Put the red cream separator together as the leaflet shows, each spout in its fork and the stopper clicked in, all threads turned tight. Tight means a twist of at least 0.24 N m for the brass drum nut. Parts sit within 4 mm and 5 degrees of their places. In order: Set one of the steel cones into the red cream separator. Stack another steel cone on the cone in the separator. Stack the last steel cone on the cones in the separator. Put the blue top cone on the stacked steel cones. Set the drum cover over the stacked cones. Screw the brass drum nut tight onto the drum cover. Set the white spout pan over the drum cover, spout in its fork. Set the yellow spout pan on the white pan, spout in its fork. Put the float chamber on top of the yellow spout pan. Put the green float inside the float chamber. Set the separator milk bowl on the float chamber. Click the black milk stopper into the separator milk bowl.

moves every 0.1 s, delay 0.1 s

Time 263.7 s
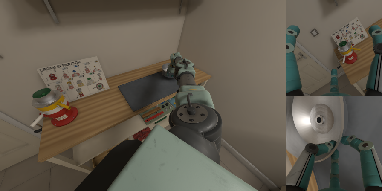C545 R571631457510589545481546413016t500497645i519513648m481513647e558565361 L392524258474509596596497526142t500582647i571459647m429459647e381566157 E448545

R478472494501496500500
R463466490501494500500
R451463488501492500500
R440463485501491500500
R435465484502490500500
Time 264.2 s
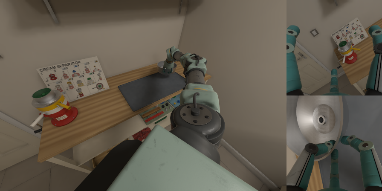C545 R554618454506589546489546412016t500497645i519513648m481512647e568557359 L392524258474509596596497526142t500582647i571459647m429459647e381566157 E448545

R433467482502489500500
R432468480501489500500e492490504
R432468479501489500500e487491506
R432469477501488500500e483491508
R433471475501488500500e481493508
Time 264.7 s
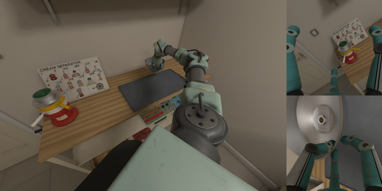C545 R522604445498588547506547412016t500497645i519513648m481512647e565553360 L392524258474509596596497526142t500582647i571459647m429459647e381566157 E448545

R433472473501488500500e477493508
R432474472501488500500e475493507
R433476471501488500500e472493508
R433478469501487501500e469493509
R433480467501487501500e469492507
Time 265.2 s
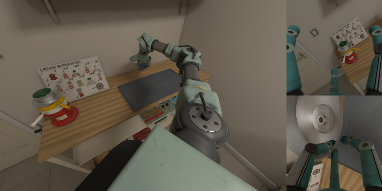C545 R492594433489588545522547414016t500497645i519513648m481512647e555550363 L392524258474509596596497526142t500582647i571459647m429459647e381566157 E448545

R433482466501487500500e465494507
R433484465501486500500e463495506
R434487464501486500500e461494505
R434489463501486501500
R435490461501487501500
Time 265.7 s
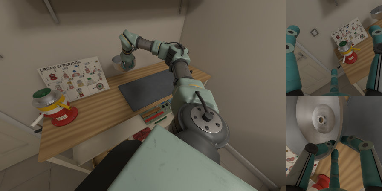C545 R462590419480588542539547421016t500497645i519513648m481512647e540547366 L392524258474509596596496526142t500582647i571459647m429459647e381566157 E448545

R435491460501486501500
R436491459501486501500
R437490458501486501500
R439487456501487501500
R441485454501487501500
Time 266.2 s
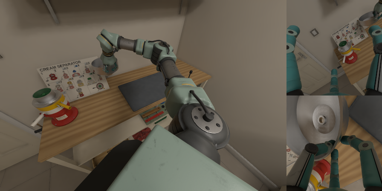C545 R434586401471588537554547430016t500497645i519513648m481512647e521545365 L392524258474509596596496526142t500582647i571459647m429459647e381566157 E448545

R443482452501486501500
R445480450501486501500
R447478448501486501500
R450477447501487501500
R452476446501487501500
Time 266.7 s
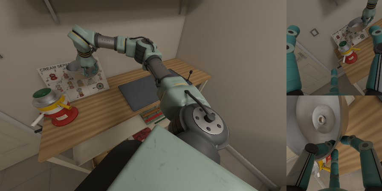C545 R412579381465588531566547442016t500497645i519513648m481512647e502540360 L392524258474509596596496526142t500582647i571459647m429459647e381566157 E448545

R454473445501487501500
R457472444500488501500
R459470443501488501500
R462470443501488501500
R465472444501488501500
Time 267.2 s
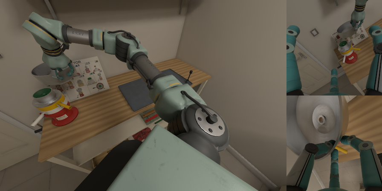C545 R392568357460588525576547456016t500497645i519513648m481512647e484532350 L392524258474509596596496526142t500582647i571459647m429459647e382566157 E448545

R471481450500489501500
R477491459500491501500
R485504472500494501500
R492513484
R498516492
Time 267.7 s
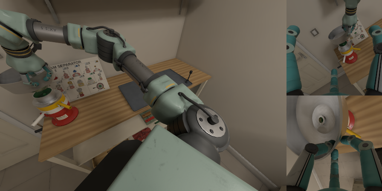C545 R382566341457588519581547465016t500497645i519513648m481512647e474530342 L392524258474509596596496526142t500582647i571459647m429459647e382566158 E448545

R501514497
R502507499
hold
hold
hold
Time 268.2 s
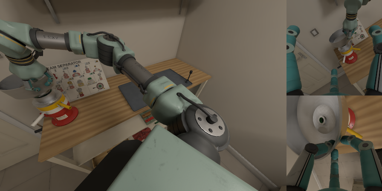C545 R381570340457588519581547465016t500497645i519513648m481512647e474532342 L392524258474509596596496526142t500582647i571459647m429459647e382566157 E448545

hold
hold
hold
R503498501
R503499502
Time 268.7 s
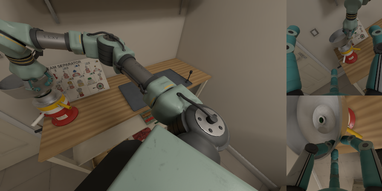C545 R381570340457588519581547465016t500497645i519513648m481512647e474532342 L392524258474509596596496526142t500582647i571459647m429459647e382566157 E448545

hold
hold
hold
R502498500500500502500
R502499500
R501500500499500503500
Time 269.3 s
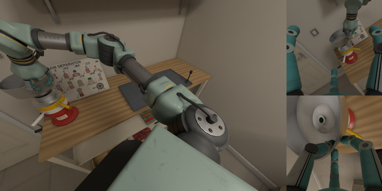C545 R381570340457588519581547465016t500497645i519513648m481512647e475533343 L392524258474509596596496526142t500582647i571459647m429459647e382566158 E448545

R500502501499500503500
R500504501499500503500
R500506500500499503500
R501506500
R502505500
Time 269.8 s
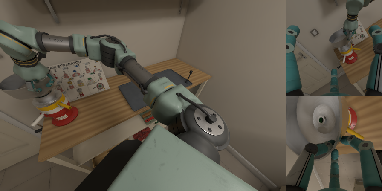C545 R381573340454587518580549465016t500497645i519513648m481512647e475536344 L392524258474509596596496526142t500582647i571459647m429459647e382566157 E448545

R502503500
R502502500
hold
hold
hold
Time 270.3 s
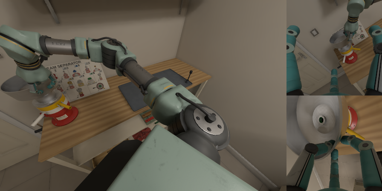C545 R380575340454587517580549465016t500497645i519513648m481512647e476537345 L392524258474509596596496526142t500582647i571459647m429459647e382566157 E448545

R502498500500500500500t500514491i499498499m501499499
Rt500505497i500499500m500499500
Rt500499500i501500500m499500500
Rt500497501i502499500m498500500
Rt500496500i504501500m497501500
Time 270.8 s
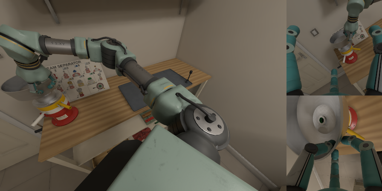C545 R380575340454587517580549465019t500495645i520514648m480513647e475537345 L392524258474509596596496526142t500582647i571459647m429459647e382566158 E448545

Rt500496500i505502500m496502500
Rt500480500i509504499m490504499
Rt500479501
Ri503500499m496501500
Ri498498500m502499500
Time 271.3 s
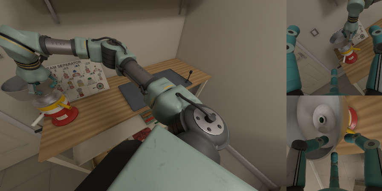C545 R380575341454587517580549465046t500472646i528517647m471517647e475537345 L392524258474509596596496526142t500582647i571459647m429459647e382566158 E448545

Rm504498500
R502498500
R502497500m502499500
R502492500t500499500
R502486500
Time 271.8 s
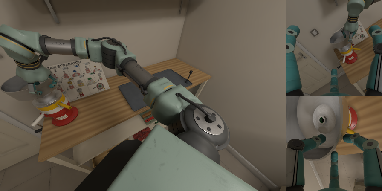C545 R380574341454587517580549465042t500471646i526515647m475515647e475537345 L392524258474509596596496526142t500582647i571459647m429459647e382566158 E448545

R502476500
R504468502500501501500
R509466510500503501500
R516470520500506502500
R525482534500510503500
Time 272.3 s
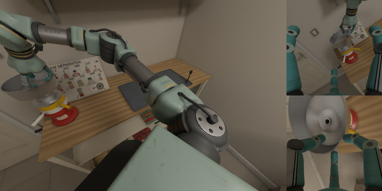C545 R382562344454587519578550463042t500471646i526515647m475515647e477529344 L392524258474509596596496526142t500582647i571459647m429459647e382566158 E448545

R533494545500513504500
R541506554500516504500e536513528
R547511558500518505500e542518530
R551513559500519505500
R553512558500519505500
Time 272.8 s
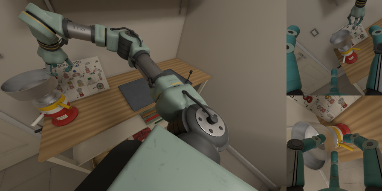C545 R399564366454583530563555446042t500471646i526515647m475515647e494533356 L392524258474509596596496526142t500582647i571459647m429459647e382566157 E448545

R555512556500519504500
R556511554500519504500
R558510553500519504500
R560508551500519504500
R562506549499519503500
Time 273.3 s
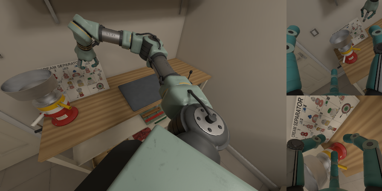C545 R424569390459581543542558430042t500471646i526515647m475515647e516539364 L392524258474509596596496526142t500582647i571459647m429459647e381566157 E448545

R563505546499519503500
R559504540499518503500
R552503534500515503500
R539501525500512502500
R528500517500508501500
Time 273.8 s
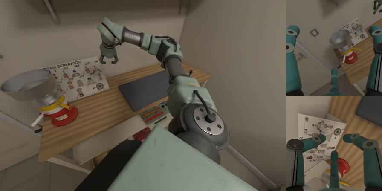C545 R449571409467579551519559421042t500471646i526515647m475515647e534542366 L392524258474509596596497526142t500582647i571459647m429459647e381566157 E448545

R515499508
R507499503500502500500
hold
R501498499
hold
hold
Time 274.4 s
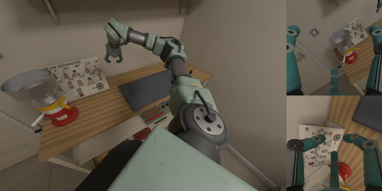C545 R452571410469579552517559421042t500471646i526515647m475515647e537543366 L392524258474509596596496526142t500582647i571459647m429459647e381566157 E448545

hold
R500499498
R499499497
hold
hold
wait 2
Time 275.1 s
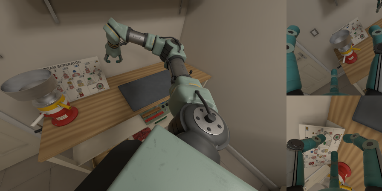C545 R451571410469579552517559421042t500471646i526515647m475515647e537543366 L392524258474509596596496526142t500582647i571459647m429459647e381566157 E448545

R501498499 B497495500
B492486499
B486475498
B480465498
B475456498
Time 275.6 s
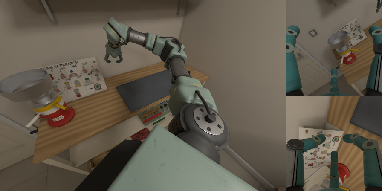C545 R453571410469579553517559421042t500471646i526515647m475515647e540543367 L393524258475509596596496526142t500582647i571459647m429459647e383566159 E448545

B472450497
B470446497
B468444497
B468444497
B470446496
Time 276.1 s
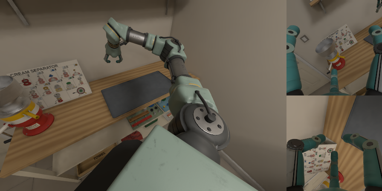C545 R451571410469579552517559421042t500471646i526515647m475515647e533543365 L392524258474509596596497526142t500582647i571459647m429459647e378566156 E448545

B472451497
B476458497
B481466498
B486475499
B492486499
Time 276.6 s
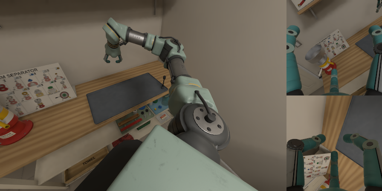C545 R450572410468579552517559421042t500471646i526515647m475515647e534543365 L391524258474509596596497526142t500582647i571459647m429459647e380566156 E448545

hold
hold
hold
hold
hold
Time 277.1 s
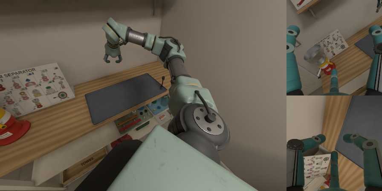C545 R451571410469579552517559421042t500471646i526515647m475515647e537543366 L392524258474509596596496526142t500582647i571459647m429459647e382566158 E448545

hold
hold
hold
hold
hold
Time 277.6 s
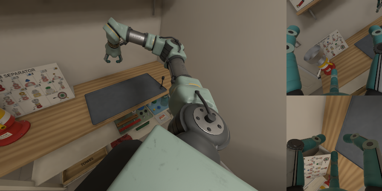C545 R451571410469579552517559421042t500471646i526515647m475515647e537543366 L392524258474509596596496526142t500582647i571459647m429459647e381566157 E448545

hold
hold
R508499503500502500500
R516500507499504500500
R529501513498508501500
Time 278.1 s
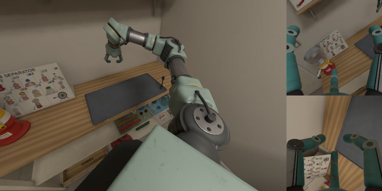C545 R453572411470580553515559420042t500471646i526515647m475515647e538543366 L392524258474509596596496526142t500582647i571459647m429459647e381566157 E448545

R541503518497511501500
R555505523495514501500
R565508526493516500500
R571511525491518499500
R572514523490519499500
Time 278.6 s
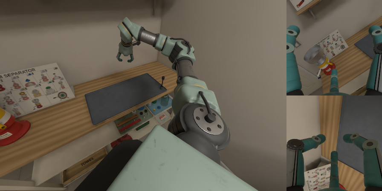C545 R480576422482585550495550414042t500471646i526515647m475515647e551545364 L392524258474509596596497526142t500582647i571459647m429459647e381566157 E448545

R573517518488519499500
R573520514487519499500
R573522510485518499500
R573524507484518499500
R572526503482518499500
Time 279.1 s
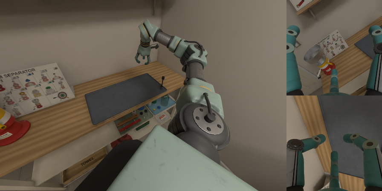C545 R509585427494593536473533410042t500471646i526515647m475515647e564547361 L392524258474509596596497526142t500582647i571459647m429459647e381566157 E448545

R571529500482518499500
R569531497481518499500
R566533494481517500500
R556531493483515501500
R544528493486512501500
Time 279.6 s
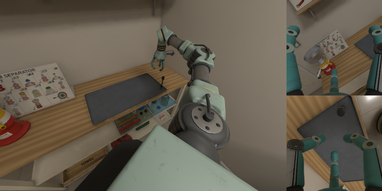C545 R538599425500600509450508414042t500471646i526515647m475515647e571550358 L392524258474509596596497526142t500582647i571459647m429459647e381566157 E448545

R529522494490508500500
R517515496
R507508497
hold
R501499498500501500500
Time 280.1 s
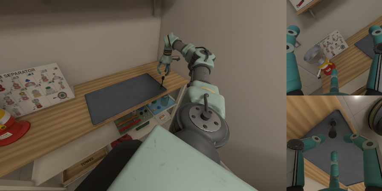C545 R546606424500600500444500417042t500471646i526515647m475515647e571551358 L392524258474509596596496526142t500582647i571459647m429459647e381566157 E448545

hold
hold
R500499499
R500500500
R501503500
R501506501500501500500
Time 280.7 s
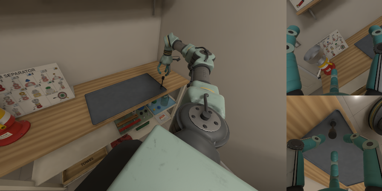C545 R546607424500600500443500418042t500471646i526515647m475515647e571551358 L392524258474509596596497526142t500582647i571459647m429459647e381566157 E448545

R501513501
R501519501500501500500
R501523500
R500523499
R500518499
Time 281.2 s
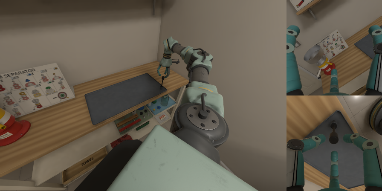C545 R547615425500600500442500419042t500471646i526515647m475515647e570554358 L392524258474509596596497526142t500582647i571459647m429459647e381566157 E448545

R500511498
R501505498
hold
hold
hold
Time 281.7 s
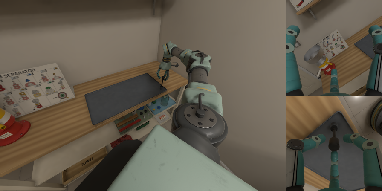C545 R547619425500600500442500419042t500471646i526515647m475515647e570555358 L392524258474509596596497526142t500582647i571459647m429459647e381566157 E448545

Rt500503500i495497499m504498500
Rt500504500m504497500
Rt500504501i495497500m504497500
Rt500504500i496497500m505497500
Rt500505500i496497500m505497500
Rt500506500i495497500m505497500
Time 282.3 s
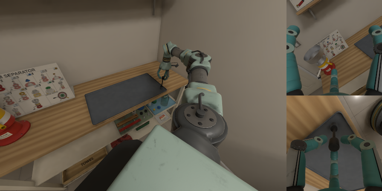C545 R547619425500600500442500419029t500476647i519511647m481511647e570555358 L392524258474509596596497526142t500582647i571459647m429459647e381566157 E448545

Rt500505500i495498500m505497500
Rt500505500i495498500m505497500
Rt500501499i499499499m502499499
Rt500512494i485491491m516491491
Rt500523487i472483479m529484479
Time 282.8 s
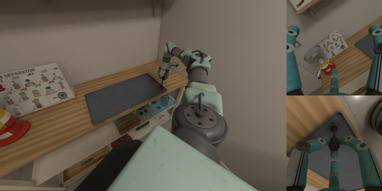C545 R547619425500600500442500419020t500481647i516509647m485509647e570555358 L392524258474509596596497526142t500582647i571459647m429459647e381566157 E448545

Rt500530481i464480470m536479469
R500497498
R499492498m534480470
R498484498501500500500i466480471
R495471496504499500500
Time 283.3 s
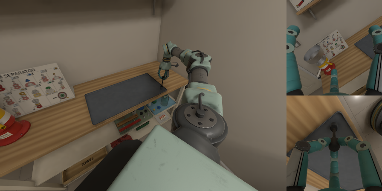C545 R547618425500600500442500419016t500483645i514508646m486508646e570554358 L392524258474509596596497526142t500582647i571459647m429459647e381566157 E448545

R490458493507498499500
R484444489511497499500
R479434487514496499500
R474428484516495499500
R471426483518495500500
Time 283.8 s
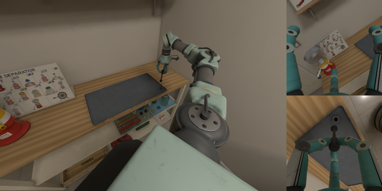C545 R541597422501599514445512417016t500483645i514508646m486508646e577550355 L392524258474509596596497526142t500582647i571459647m429459647e381566157 E448545

R468427482518494500500
R466428482518493500500
R462431481517492500500
R460435481516492501500e483483507
R459444482514491501500
